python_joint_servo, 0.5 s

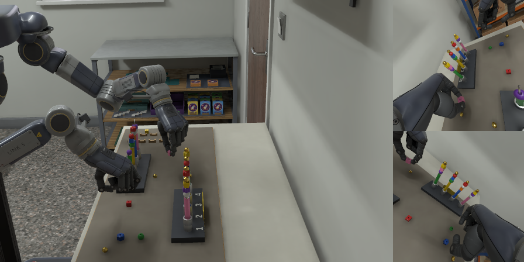R joints -91 -53 99 120 47 -79 19, 423 -318 890, 0 0 -100, 100 1 0, 14, tips 17 26 106, 17 68 108, 7 44 74, -10 40 66, -21 39 59. L joints 6 53 -49 78 46 -76 -8, 538 -63 883, 0 0 -100, -56 83 0, 2, tips 15 -35 125, 16 -60 126, 7 -45 64, -10 -41 58, -22 -41 52. Torso joints 529. Base. Camera 631 -1271 1462, -1 92 -39, 100 0 -3
right.servo_j([-1.582, -0.922, 1.726, 2.099, 0.824, -1.384, 0.337])
right.gripper.move(0.014)
right.move_thumb(0.017, 0.026, 0.106)
right.move_index(0.017, 0.068, 0.108)
right.move_middle(0.007, 0.044, 0.074)
right.move_ring(-0.010, 0.040, 0.066)
right.move_little(-0.021, 0.039, 0.059)
left.servo_j([0.103, 0.932, -0.856, 1.360, 0.806, -1.326, -0.139])
left.gripper.move(0.002)
left.move_thumb(0.015, -0.035, 0.125)
left.move_index(0.016, -0.060, 0.126)
left.move_middle(0.007, -0.045, 0.064)
left.move_ring(-0.010, -0.041, 0.058)
left.move_little(-0.022, -0.041, 0.052)
torso.move(0.529)
base.move(0.000, 0.000, 0.000)

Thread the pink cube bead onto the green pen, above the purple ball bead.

right.move_thumb(0.017, 0.027, 0.106)
right.move_middle(0.007, 0.044, 0.073)
left.servo_j([0.098, 0.977, -0.830, 1.517, 1.034, -1.515, -0.324])
left.gripper.move(0.000)
left.move_thumb(0.015, -0.043, 0.123)
left.move_index(0.017, -0.052, 0.123)
left.move_middle(0.007, -0.044, 0.065)
left.move_ring(-0.011, -0.041, 0.058)
left.move_little(-0.021, -0.041, 0.052)
